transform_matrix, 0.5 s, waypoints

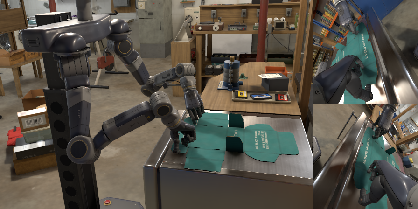R 465 -163 857, 18 -13 -97, 25 97 -8, 34, tips 15 12 109, 16 78 108, 6 44 74, -9 40 66, -21 39 60. L 456 113 855, 17 14 -98, -31 95 8, 34, tips 15 -12 109, 16 -79 108, 6 -44 75, -9 -40 66, -21 -39 60. Base. Camera 693 -1168 1438, -28 89 -36, 96 29 -5
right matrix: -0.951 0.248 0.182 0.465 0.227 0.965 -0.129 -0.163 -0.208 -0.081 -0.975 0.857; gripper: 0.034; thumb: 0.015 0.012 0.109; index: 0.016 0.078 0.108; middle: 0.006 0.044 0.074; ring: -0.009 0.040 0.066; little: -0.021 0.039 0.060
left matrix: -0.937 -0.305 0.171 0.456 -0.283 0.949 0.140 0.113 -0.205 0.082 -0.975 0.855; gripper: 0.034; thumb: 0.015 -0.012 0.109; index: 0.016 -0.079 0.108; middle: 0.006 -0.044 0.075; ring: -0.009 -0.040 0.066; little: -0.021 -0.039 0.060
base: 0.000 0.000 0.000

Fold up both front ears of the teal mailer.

right matrix: -0.953 0.261 0.153 0.463 0.223 0.948 -0.227 -0.150 -0.204 -0.182 -0.962 0.879; gripper: 0.018; thumb: 0.017 0.018 0.105; little: -0.021 0.039 0.059
left matrix: -0.936 -0.319 0.147 0.456 -0.280 0.931 0.233 0.101 -0.211 0.177 -0.961 0.877; gripper: 0.017; thumb: 0.016 -0.018 0.105; middle: 0.006 -0.043 0.074; little: -0.021 -0.039 0.059
